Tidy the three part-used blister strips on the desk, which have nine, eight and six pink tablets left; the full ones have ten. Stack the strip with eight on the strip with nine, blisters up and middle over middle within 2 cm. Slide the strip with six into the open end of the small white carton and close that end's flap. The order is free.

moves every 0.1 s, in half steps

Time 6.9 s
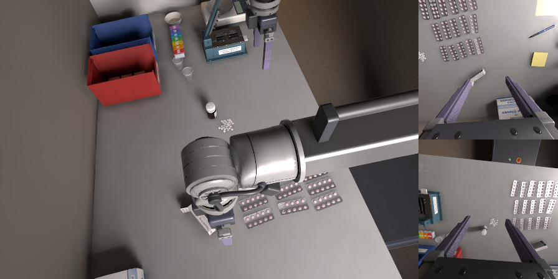C560 R522637390500600501518501402080e547574391 L493637280500600500518500402080e517574284

R502498500 L502498500
R498498494498496502500 L512498505500500504500
R489498487494490504464 L527498512499500510462
R480496475490482507500 L552496525497500518500
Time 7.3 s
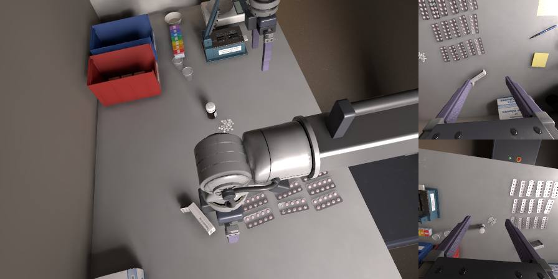C560 R520637388498600498522498403080e547574391 L496637282496600499518500402080e522574285

R472496466487474511500 L575492537494498526500
R467494460485470513500 L591488542494498532500
R465492458483468513500 L593484544494498532500
R463490456483468515500 L593480544494500532500
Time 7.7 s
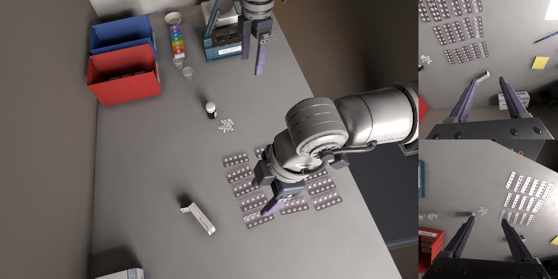C560 R514636381492599488540492409063e544574390 L512635289477597496519500402052e551574295

R463490456483466515500 L591476544494500532500
R465488456483466513500 L591472544494498532500
R463486456483468513500 L587468543494498532500
R463484456483468513500 L572472536496500526500
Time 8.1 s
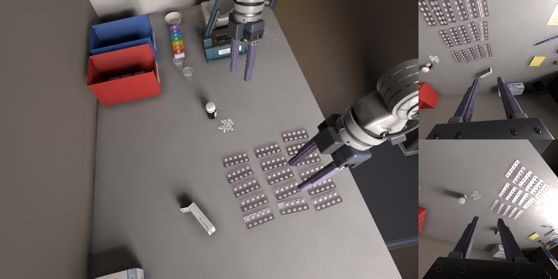C560 R505634371487595472564486424044e539574390 L532629299453588490520500402042e583574306

R463482458483468513500 L550480523497500516500
R463482456483468515500 L525488510499500508500
R463480456483468515500 L508494503
R463478456483468513500
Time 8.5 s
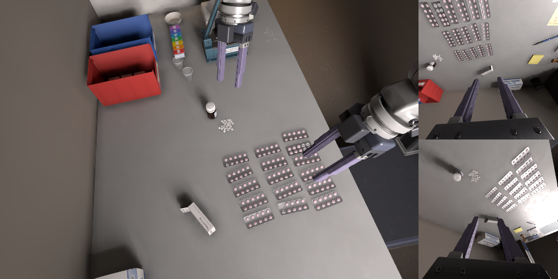C560 R498630362486589457581485443044e532574390 L537627302448585489520500402042e595574309

R463478456483468513500
R463476456483468513500 L500498500
R465476456483468513500
R465474458483468513500
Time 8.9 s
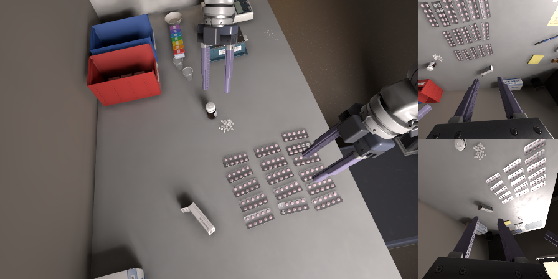C560 R490626353490582444593488465044e523574389 L537627302448585490520500402042e595574309

R465474456483466513500
R463474456483468513500
R463474456483468513500
R465474458485468513500
